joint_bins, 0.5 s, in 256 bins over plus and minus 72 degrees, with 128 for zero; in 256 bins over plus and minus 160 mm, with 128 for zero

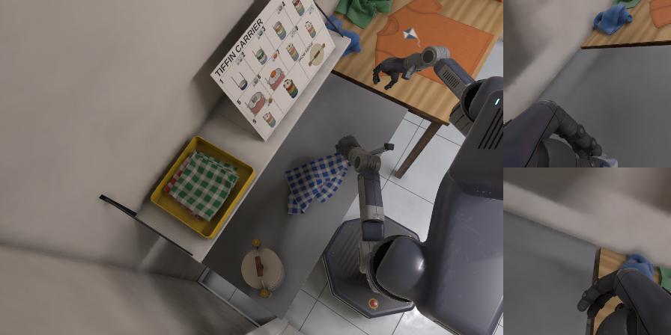R joints -67 -39 92 79 69 -55 -27, 375 -477 177, 4 25 -97, 98 -18 0, 28, tips 15 25 125, 24 68 125, 6 69 125, -10 40 66, -22 39 60. L joints -67 16 9 66 -21 -44 37, 348 -198 106, 0 -10 -100, -84 53 -5, 0, tips 14 -39 125, 24 -50 126, 6 -50 125, -11 -43 56, -22 -42 51. Torso joints 806. Base. Camera 206 372 1484, 29 -21 -93, -82 -56 -13

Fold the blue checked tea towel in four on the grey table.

128 128 128 128 128 128 128 76 128 128 128 128 128 128 128 128 128 128 128 128 128 128 128 127 141 124 102 127 143 127 0 128 128 128 128 128 128 128 128 128 128 128 128 128 128 128 128 128 128 128
